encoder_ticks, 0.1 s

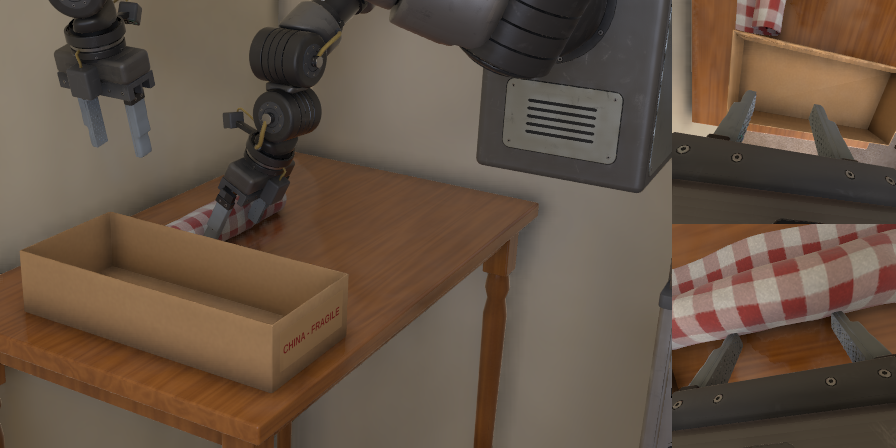R joints 87 3 -121 86 -57 -28 -4, 590 -59 31, 44 -2 -90, -5 -100 0, 100. L joints 113 25 -126 89 -52 28 -116, 590 192 225, -2 -23 -97, -100 6 0, 61. Torso joints 731. Base. Camera -249 1207 628, 43 -82 -36, -88 -48 3
3033,2080,673,3025,1398,1734,2002,100,3338,2330,615,3056,1457,2369,730,61,731,0,0,2048

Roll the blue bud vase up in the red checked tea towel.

3047,2079,681,2980,1407,1773,1961,100,3337,2329,614,3053,1457,2370,729,61,730,0,0,2048
